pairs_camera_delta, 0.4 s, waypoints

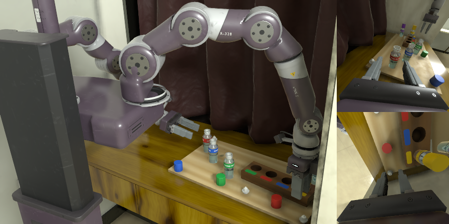R 373 222 1060, 5 90 43, 72 -33 61, 31. L 94 74 1458, 88 37 -30, -45 40 -80, 57. Base. Camera 770, -6 -91 -42

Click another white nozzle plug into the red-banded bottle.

R: position x=-8 y=+25 z=-9 rotation rx=-0.9 ry=-8.9 rz=-4.5 | L: position x=+0 y=+0 z=+0
